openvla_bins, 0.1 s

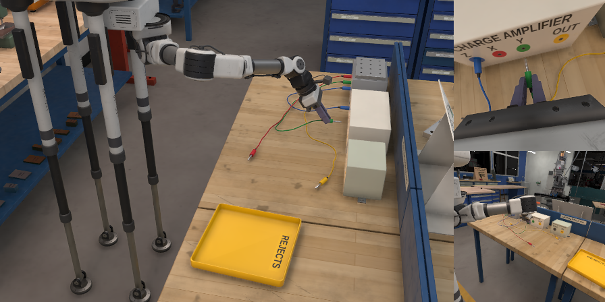R 346 -113 1818, 57 75 34, -23 54 -81, 12. Base. Camera 971, -1 -83 -55

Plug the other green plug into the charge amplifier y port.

131 129 128 128 128 128 0 128 128 128
